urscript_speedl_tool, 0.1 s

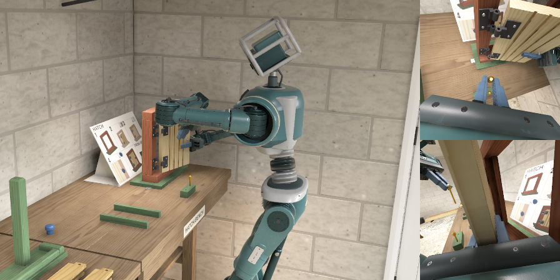R -126 644 2328, -62 -1 -79, -79 -1 62, 22. L -107 543 2118, -37 83 41, 72 -2 70, 13. Base. Camera 804, 1 25 97, 100 -4 0

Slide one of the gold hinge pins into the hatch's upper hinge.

speedl(in_tool([0.000, 0.000, 0.000, 0.00, 0.00, 0.00]), a=5) # right
rq_move(255) # right
speedl(in_tool([0.199, 0.042, -0.124, 0.27, -0.01, -0.42]), a=5) # left
rq_move(238) # left
set_base([0.000, 0.000, 0.00])
